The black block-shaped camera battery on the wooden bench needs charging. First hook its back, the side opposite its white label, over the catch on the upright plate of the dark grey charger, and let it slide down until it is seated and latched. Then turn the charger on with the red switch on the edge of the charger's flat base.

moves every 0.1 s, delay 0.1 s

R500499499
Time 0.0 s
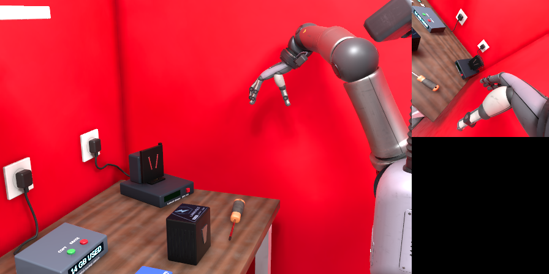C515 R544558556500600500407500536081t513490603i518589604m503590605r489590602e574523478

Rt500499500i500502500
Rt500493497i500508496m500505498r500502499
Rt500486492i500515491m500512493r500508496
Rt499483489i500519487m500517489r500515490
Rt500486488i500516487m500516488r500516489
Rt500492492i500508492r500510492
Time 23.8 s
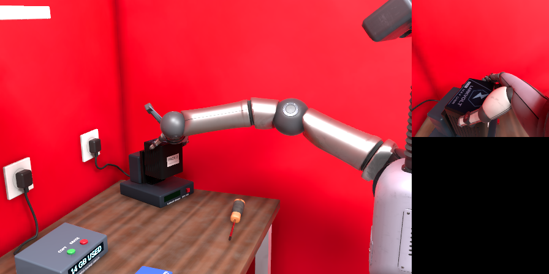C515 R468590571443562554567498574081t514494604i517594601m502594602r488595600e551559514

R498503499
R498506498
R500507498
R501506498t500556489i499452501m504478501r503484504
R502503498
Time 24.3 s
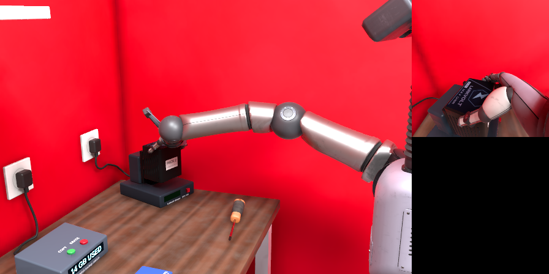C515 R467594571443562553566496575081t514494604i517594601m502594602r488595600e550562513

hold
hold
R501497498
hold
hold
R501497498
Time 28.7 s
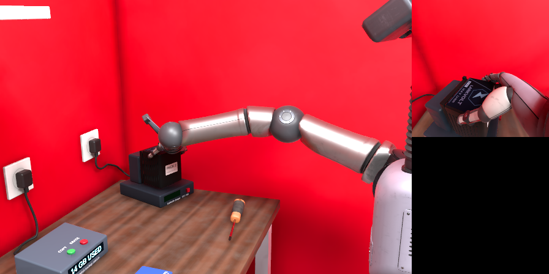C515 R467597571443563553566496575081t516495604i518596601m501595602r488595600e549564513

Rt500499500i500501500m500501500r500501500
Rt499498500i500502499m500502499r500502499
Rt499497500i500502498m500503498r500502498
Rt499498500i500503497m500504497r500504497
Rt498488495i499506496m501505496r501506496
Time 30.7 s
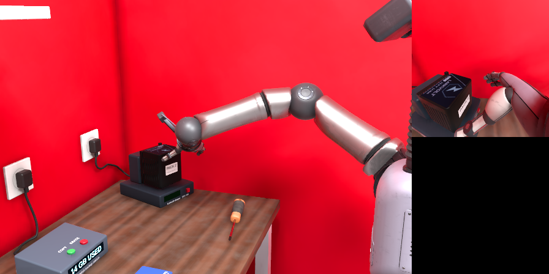C515 R481597561447571547565498576081t513477596i518601597m504602598r489602595e560551519

R518543503491499492500
R513538505493500494500
R508527504495500495500
R505514502
hold
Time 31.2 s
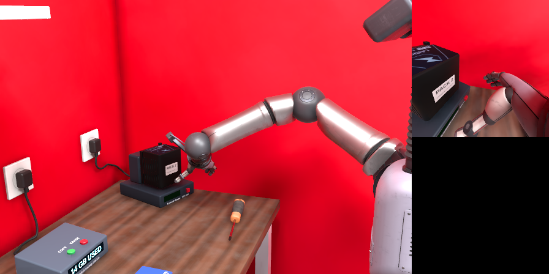C515 R488613561455581538564500577081t513477596i518601597m504602598r489602595e563554524

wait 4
R500498498
R500497498
hold
hold
hold
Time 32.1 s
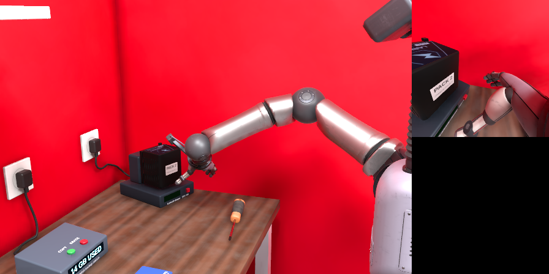C515 R488614561455581538564500577081t513477596i518601597m504602598r489602595e563555524

hold
Rt513509504i501504498m500502500
Rt539532504i502509495m500506499r499504499
Rt553557492i503513491m500518494r498510495
Rt540576474i504515487m500523489r497516490
Rt505578464m500517491r497515489
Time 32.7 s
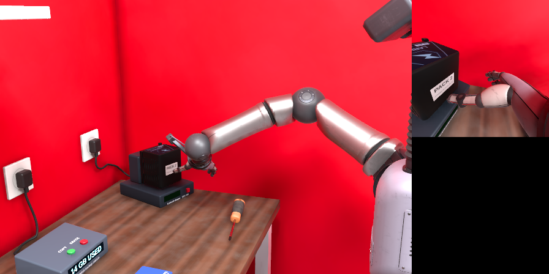C515 R488614561455581538564500577081t560516596i520612590m504615595r488609592e563555524

Rt481558471
Rt481529485m500503498r499502498
Rt490506499i497492508m500495505r500498502
Rt495489510i492468522m499466518r500481513
Rt488476513i492440524m500425507r503438513
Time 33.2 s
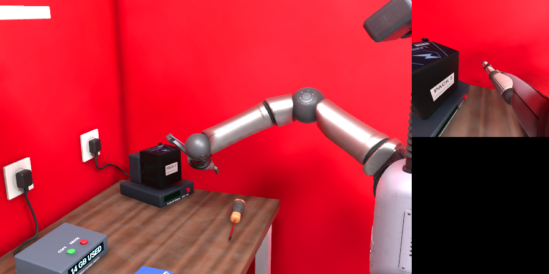C515 R488614561455581538564500577023t553584563i521615587m504624591r486619585e563555524

Rt478467508i496434513m501421475r506419483
Rt471466496i500450501m502447460r505438459
Rt479476493i500476497r503475461
Rt487485495
Rm500499495r500500494
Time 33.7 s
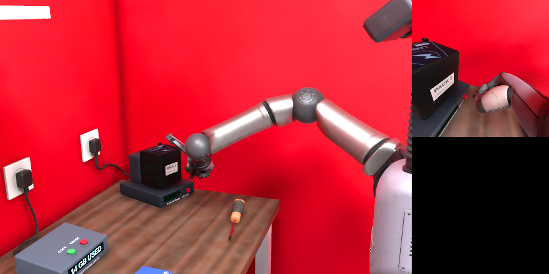C515 R488614561455581538564500577000t523542570i514544606m505537567r491534559e563555524

Rt497498499i501497499m500500496
R500502500t499499499
R498507501t499499499
R495515503
R492521504
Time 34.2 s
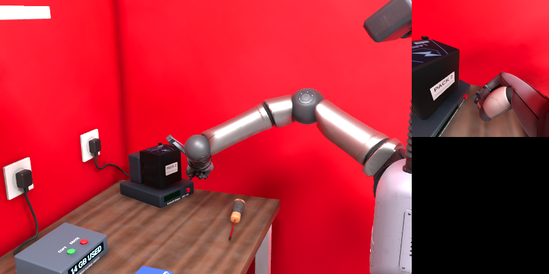C515 R487616562455581538564500577000t518537567i515539604m505536562r491534556e562555524

R491524506e489519500
R491524506
R493519506
R494514506
R497508506
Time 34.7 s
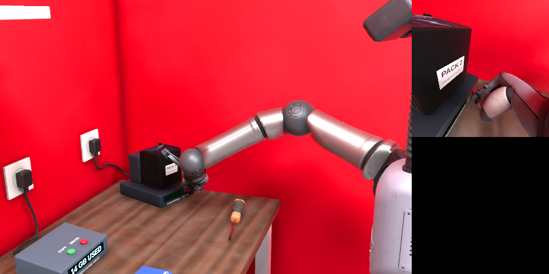C515 R484626565455581538564500576000t518537567i515539604m505536562r491534556e558563524

R501504506
R504502506
R505500506
R505499505
R506498506i499502501
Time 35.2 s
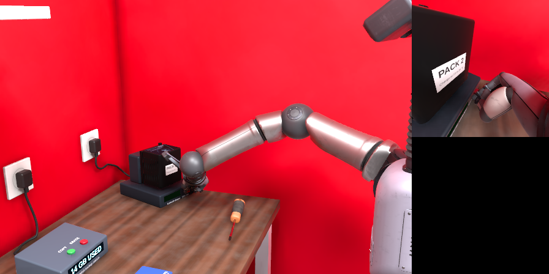C515 R484628568455581538564500577000t518537567i515537604m505536562r491534556e557565524

R507498507i499502501
R507499507
R506499505i499504502
R504499504
Ri499506502
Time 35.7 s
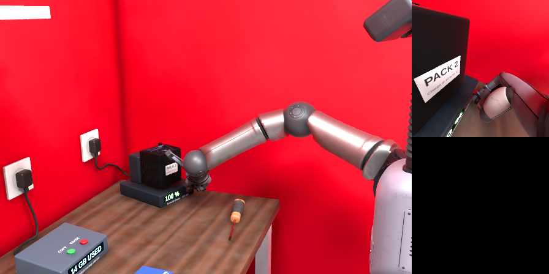C515 R486628570455581538564500577000t518537567i515535602m505536562r491534556e559564526

hold
Ri498509503
Ri498510504
Ri498511504
Ri498512504
R502498501i498512504
R502497498i498512503
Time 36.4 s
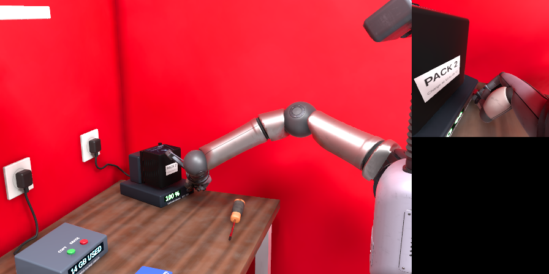C515 R486628570455581538564500577000t518537567i515537603m505536562r491534556e559564526

R503493495i498511503
R505487491i498512503
R509476488i498511503
R511467485e515479503
R512459483i500497499e519476503
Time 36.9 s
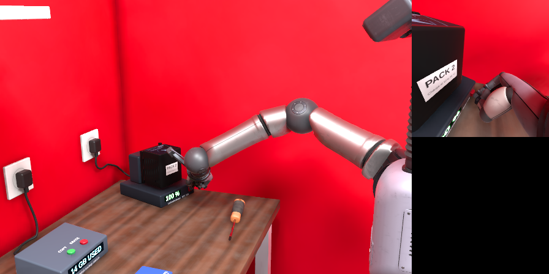C515 R487624568455581538564500577000t518537567i513546606m505536562r491534556e561561526

R513455483i501493498e521475502
R514455485
R513459486i501496499
R510468489i501497499
R507478492500500500500i500498500
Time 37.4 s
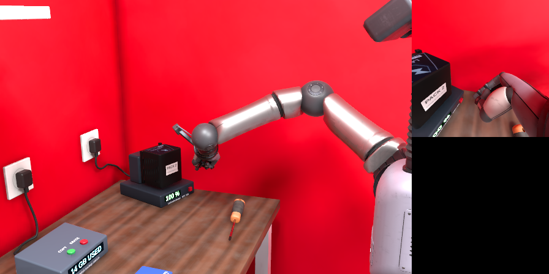C515 R493606561455581538564500577000t518537567i514542605m505536562r491534556e569550526

R504488495
hold
hold
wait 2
Rt500500507i499509503m500500504r500500501
Rt498494523i498525504m499504519r500499511
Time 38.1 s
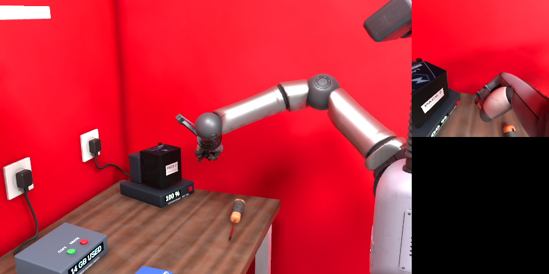C515 R495600559455581538564500577000t518537567i515539604m505536562r491534556e572547526

Rt496475535i500536503m499524537r499510534
Rt495455528i503541498m499546537r498534544
Rt497461514i504530496m500543522r498555532
Rt499475501i502516496m499532506r499542513
Rt500490498i502507498m499515500r500525500
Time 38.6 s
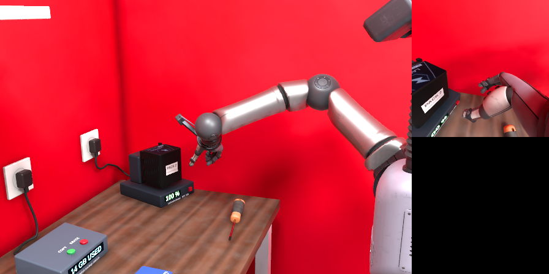C515 R495600559455581538564500577067t513499605i516582606m504575605r489564602e572547526

Ri501503499r500510499
hold
Rm500501500
hold
hold
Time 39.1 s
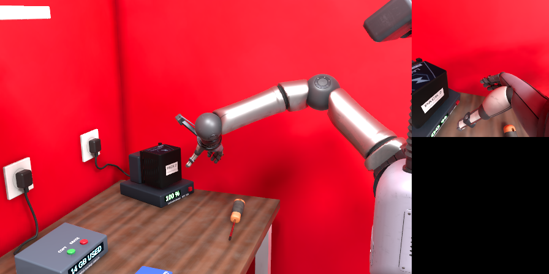C515 R495600559455581538564500577081t513490603i518589604m503590605r489590602e572547526

hold
hold
hold
hold
hold
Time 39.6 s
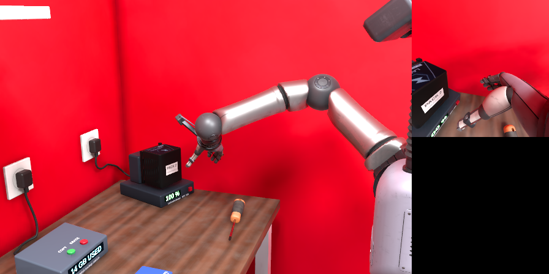C515 R495600559455581538564500577081t513490603i518589604m503590605r489590602e572547526

done
